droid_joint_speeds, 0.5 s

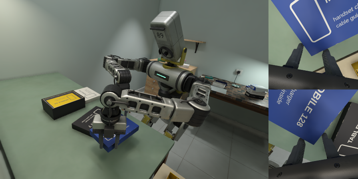R joints 96 7 -90 85 97 -92 20, 424 36 123, -1 -1 -100, 85 -53 -1, 40. L joints 91 26 -82 65 86 -97 -85, 565 179 123, 1 1 -100, -84 54 -1, 44. Torso joints 334. Base. Camera 742 493 526, -59 -69 -41, -79 61 11

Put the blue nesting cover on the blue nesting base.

[0.07, -0.15, 0.01, -0.62, 0.04, -0.09, -0.93, 0.59, 0.09, -0.08, 0.03, -0.36, -0.02, -0.08, 0.21, 0.60, 0.003, 0.000, 0.000, 0.000]
